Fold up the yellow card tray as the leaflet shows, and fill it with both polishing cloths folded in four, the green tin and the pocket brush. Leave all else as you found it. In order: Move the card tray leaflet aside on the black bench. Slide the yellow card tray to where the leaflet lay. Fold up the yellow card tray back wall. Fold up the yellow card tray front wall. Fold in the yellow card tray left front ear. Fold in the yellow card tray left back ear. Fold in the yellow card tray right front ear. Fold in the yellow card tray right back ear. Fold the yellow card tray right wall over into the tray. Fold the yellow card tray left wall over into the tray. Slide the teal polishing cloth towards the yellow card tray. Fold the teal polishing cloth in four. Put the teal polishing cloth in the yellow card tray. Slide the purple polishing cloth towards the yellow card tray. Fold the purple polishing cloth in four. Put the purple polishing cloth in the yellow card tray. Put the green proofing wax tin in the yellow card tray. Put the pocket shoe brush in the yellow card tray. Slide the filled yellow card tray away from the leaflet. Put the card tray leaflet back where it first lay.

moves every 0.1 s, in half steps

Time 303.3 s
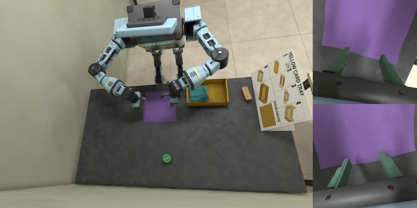C565 R414795374524597498494500400060e343740427 L466786372476597502502499600063e548729407

L498556500498506500500
L500542500498504500500
L500520500
hold
L502500500
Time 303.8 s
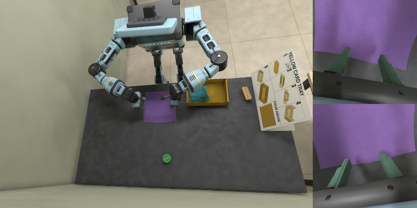C565 R414795374524597498494500400060e343740426 L466795373476597502506500600060e548733406

hold
hold
hold
R505510503 L502508500e500496500
R507520505 L504520499
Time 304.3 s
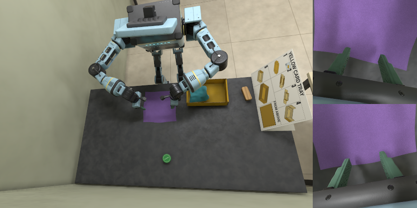C565 R415796374524597498494500400060e343740426 L467796372476597501506500600060e548733407

R507528505 L502528500
R502532502 L502532500
R500528500 L500528500
R500520500 L500522500
R500514500 L500516500
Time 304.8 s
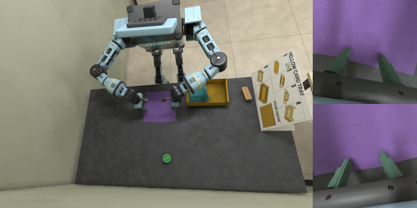C565 R415803375524597498494500400060e344744426 L467803372476597502506500600060e548736406

R500510500 L500514500
R500506500 L500510500
R500506500 L500508500
hold
hold
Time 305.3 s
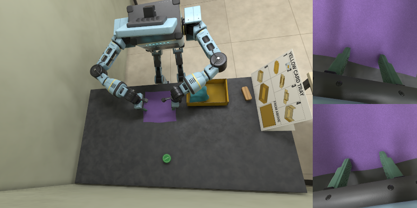C565 R415804374524597498494500400060e344744426 L467804372476597502506500600060e548738406

R500506500500500500496 L500506500500502500496
hold
hold
hold
R498506500500500500494 L500506500500500498494
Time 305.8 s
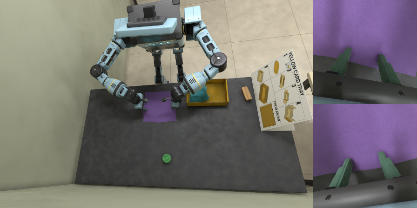C565 R415804375524597498494500400050e344744426 L467804373476597502507500600050e548738406

hold
hold
hold
R500506498500500500492 L500506498500500500492
hold
